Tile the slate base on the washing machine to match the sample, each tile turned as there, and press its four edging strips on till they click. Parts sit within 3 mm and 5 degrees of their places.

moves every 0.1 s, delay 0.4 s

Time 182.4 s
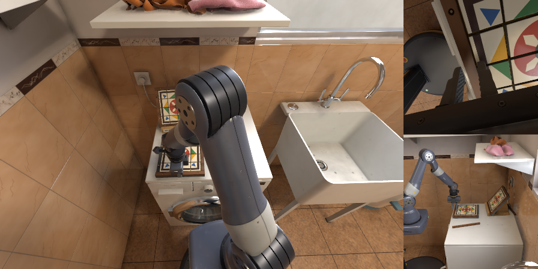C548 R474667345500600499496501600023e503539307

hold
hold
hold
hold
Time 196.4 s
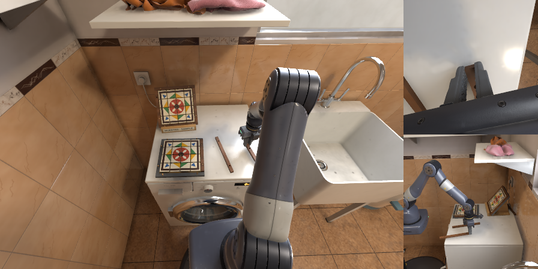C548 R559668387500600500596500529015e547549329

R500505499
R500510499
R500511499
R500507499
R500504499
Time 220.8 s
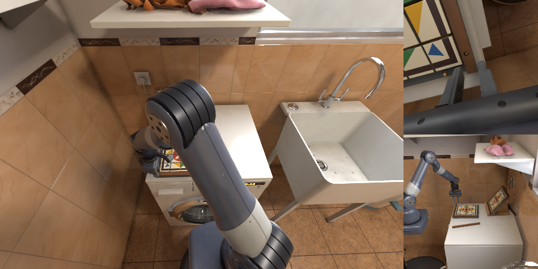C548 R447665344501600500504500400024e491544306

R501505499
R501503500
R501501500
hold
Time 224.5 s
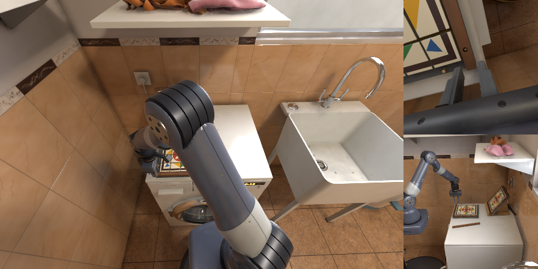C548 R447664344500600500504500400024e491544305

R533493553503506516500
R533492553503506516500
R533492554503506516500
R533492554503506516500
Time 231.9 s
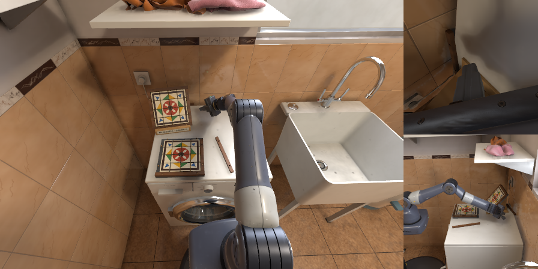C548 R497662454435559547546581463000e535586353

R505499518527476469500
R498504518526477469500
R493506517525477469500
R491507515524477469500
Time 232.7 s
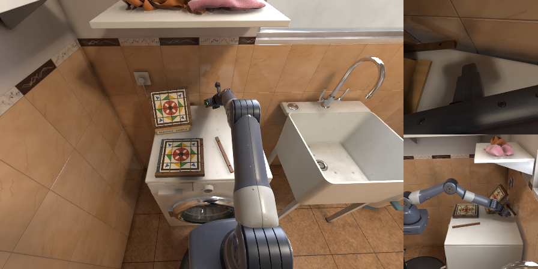C548 R503661466454564561581501559000e533586353

R491506510519482471500
R491506509517483471500
R492506509515483472500
R492504508514485474500
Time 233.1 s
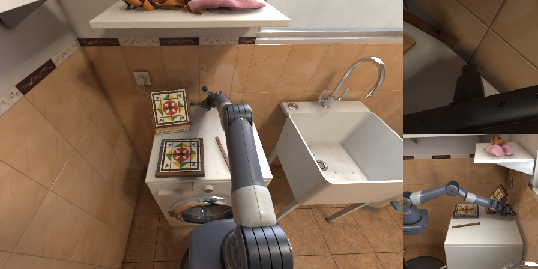C548 R499665471461561569547448572000e529592354

R492505507512487477500
R493504505507493486500
R495503504504499495500
R497501502
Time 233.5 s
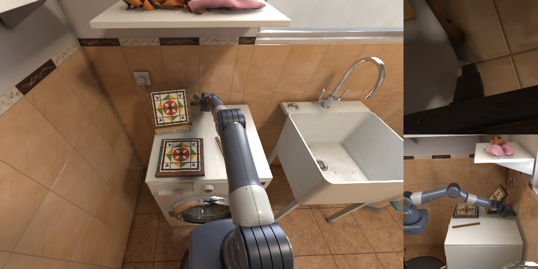C548 R495668476468558575500421561000e524598355

hold
hold
hold
hold
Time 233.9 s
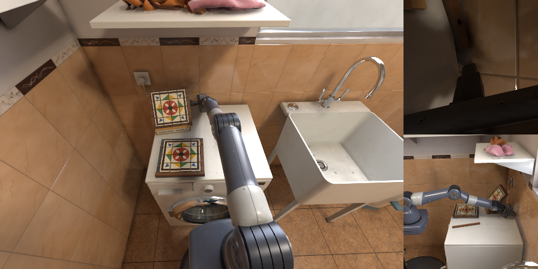C548 R492670478472556578480417552000e521603355

hold
R501499499
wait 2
R498501500
R495503501
R493504502
R493504501
R494502500
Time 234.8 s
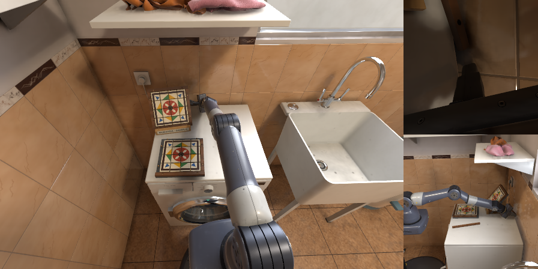C548 R492670479472556578481417552000e521604355

R495501499
R496499499
R496499498
R498499497500499500500
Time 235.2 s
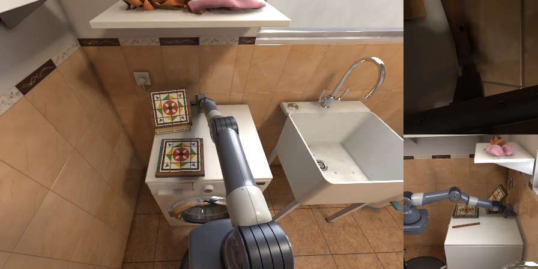C548 R490671480472556578481417552000e520608356

R499498496
R499498495500498501500
R499499494
R500500493500498500500
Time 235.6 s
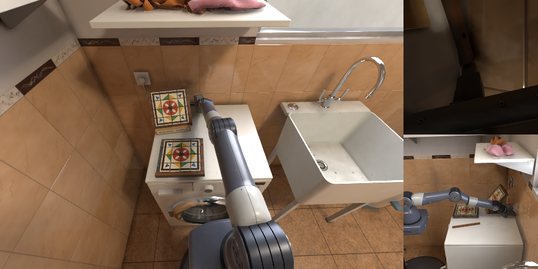C548 R487672479472556578481417552000e518609355

R499499493500497500500
R498499493500497500500
R498499492500497500500
R498499492500497500500
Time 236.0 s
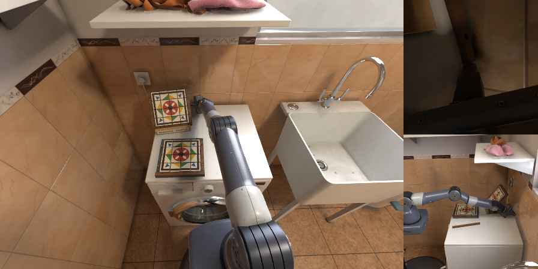C548 R487672478470556577480417552000e519607355

R499499493500497500500
R499499494500497500500
R499499494
R502499497500499500500
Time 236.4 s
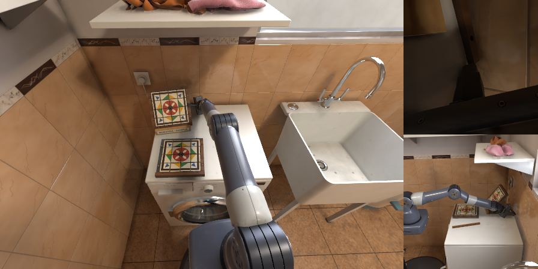C548 R486672475467555576478417551000e519603355

R505498499
R507496500
R507492501
R505487501499500501500
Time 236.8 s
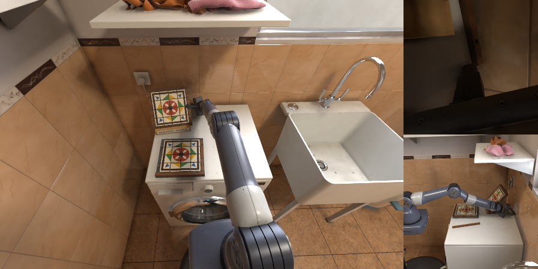C548 R485672473464555575476417550000e519600355

R502483501498500502500
R497486499495499507500
R492492498492498512500
R489496498490498516500
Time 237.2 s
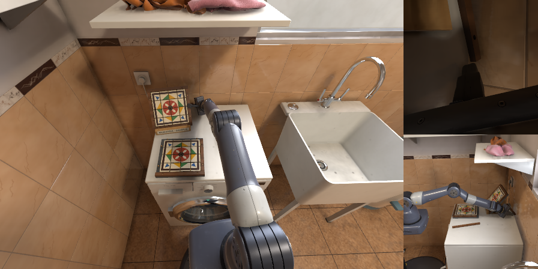C548 R487670473463555575476417550000e521599355

R488496498489498517500
R492496498491498513500
R495497499495498508500
R497498499498499505500
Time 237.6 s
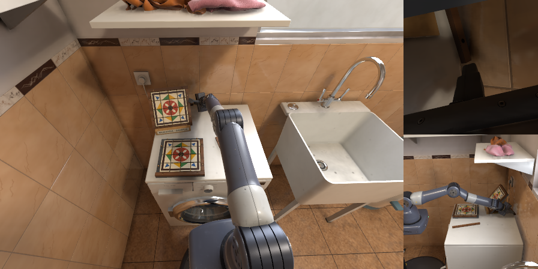C548 R486665473457557570483419556000e522599355

hold
hold
hold
R503499499502501498500
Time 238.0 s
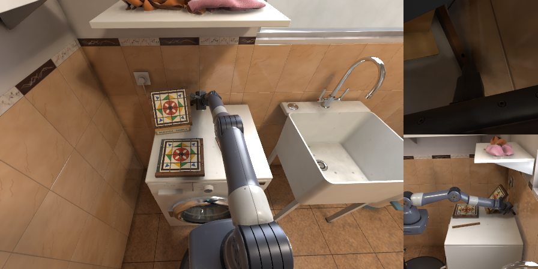C548 R482664473444556561496425566000e524607356

R507500500503503496500
R511501500505506493500
R515503501506508491500
R516506507506508489500
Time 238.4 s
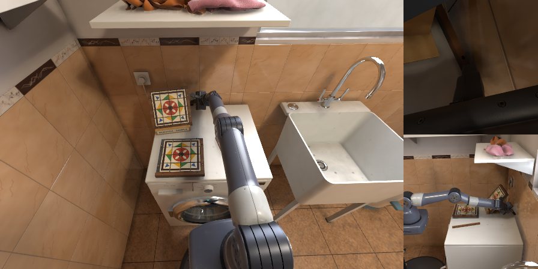C548 R481664473443556561498425566000e524608356

R515509513506509488500
R510510511506509488500
R504508506505508489500
R499506504504507491500
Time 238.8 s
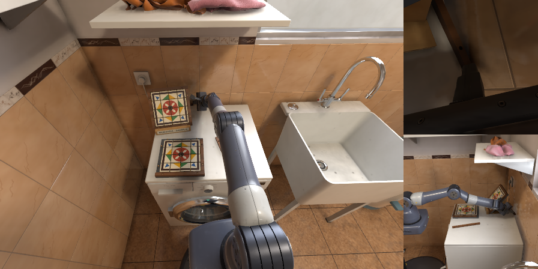C548 R486665474453556569496421561000e523601355

R497506503503506493500
R496505502
R496501502
R496501500
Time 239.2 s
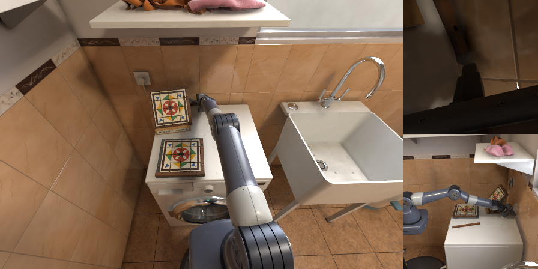C548 R490670478472556578489418556000e520604355

R495500499
R496499499
R496499498
R497499498
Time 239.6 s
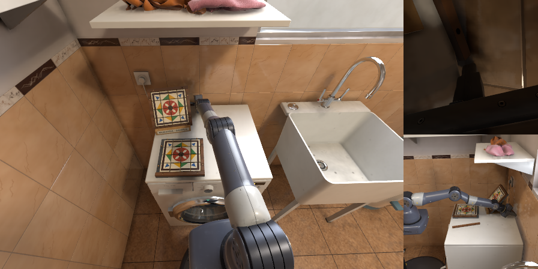C548 R488672480480556581487417554000e516609355

R498498498
R499499498
hold
hold
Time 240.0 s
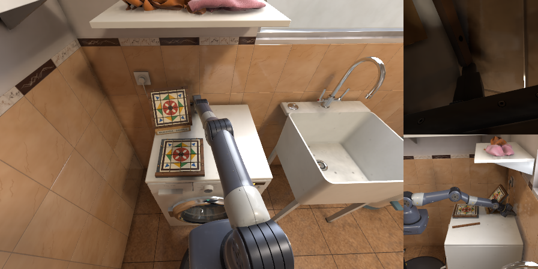C548 R486672480480556580487417554000e515610355

hold
hold
R500499498
R500498497500499500500
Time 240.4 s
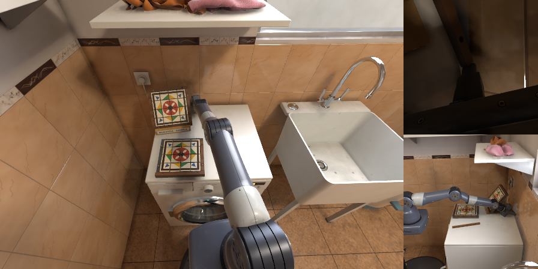C548 R485672479480556581487417554000e515610355

R500498497500498500500
R500499498500498500500
R499499497500497500500
R498499496500496500500
R499499496500495500500
R499499496500495500500
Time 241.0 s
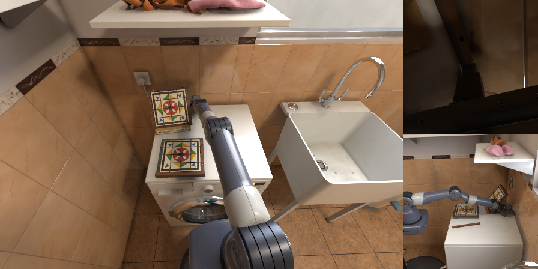C548 R485672479479556580486417554000e515608355

R498499496500495500500
R498499496500495500500
R498499495500495500500
R498499495500494500500
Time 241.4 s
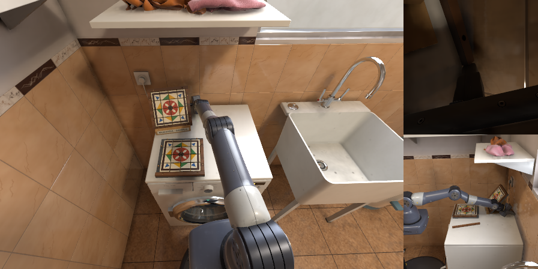C548 R484672478475556579482417553000e516607355

R498499495500494500500
R499499495500494500500
R499499495500494501500
R499499495500495501500
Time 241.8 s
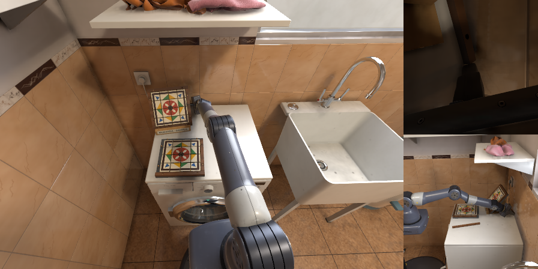C548 R483672476469556577478417552000e517606355

R499499496500495500500
R501499498
R505498500
R507496500
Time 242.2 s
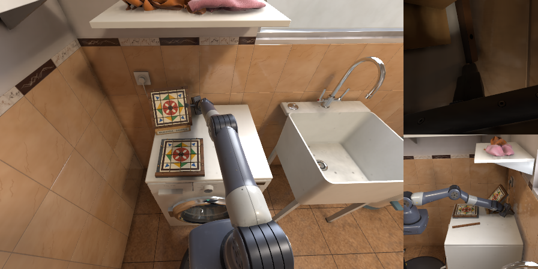C548 R482672475462556574474417549000e519605355

R507492501
R506487501
R503484500499500502500
R498487498496499506500
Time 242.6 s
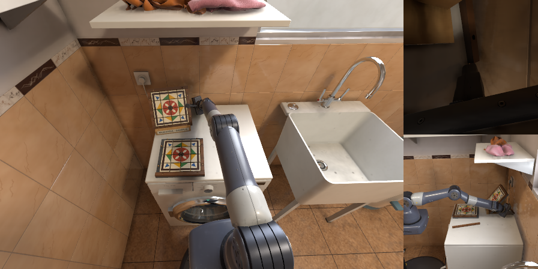C548 R482672474458556572472417548000e520605355

R493492497494498510500
R490496497492498513500
R489497496491498514500
R492497496492498512500
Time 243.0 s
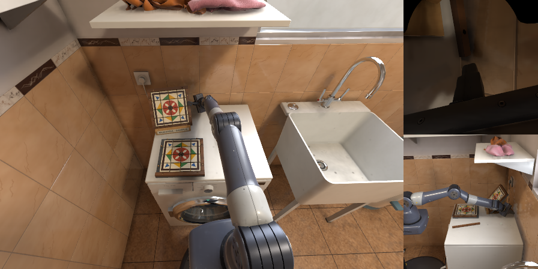C548 R484667475458556572473417549000e521602355

R495497497495499508500
R498498498498500504500
hold
R501499499
